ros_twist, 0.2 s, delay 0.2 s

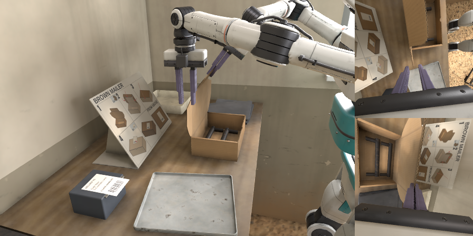R 584 -111 284, 59 2 -81, 80 2 59, 2. L 602 147 251, 1 -4 -100, -100 -3 0, 30. Base. Camera 328 921 537, 34 -85 -39, -93 -36 -5

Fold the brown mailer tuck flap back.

right_twist: {linear: {x: -0.002, y: 0.001, z: 0.001}, angular: {x: 0.00, y: 0.00, z: 0.00}}
right_gripper: {position: 0.038}
left_twist: {linear: {x: 0.000, y: 0.000, z: 0.000}, angular: {x: 0.00, y: 0.00, z: 0.00}}
left_gripper: {position: 0.030}
cmd_vel: {linear: {x: 0.000, y: 0.000}, angular: {z: 0.00}}
